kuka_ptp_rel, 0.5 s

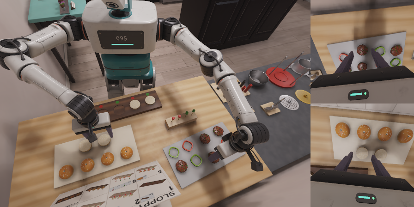R joints 106 22 -110 82 -73 79 -136, 518 -104 69, 0 0 -100, 20 -98 0, 74. L joints 98 27 -121 23 -63 87 -166, 629 417 67, 0 0 -100, 34 -94 0, 70. Torso joints 338. Base. Camera 774 89 736, -54 8 -84, 7 100 5

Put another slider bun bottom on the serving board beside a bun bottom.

R: PTP_REL {A1 -3.16, A2 -0.37, A3 -1.18, A4 0.23, A5 -2.45, A6 -3.02, A7 0.82}
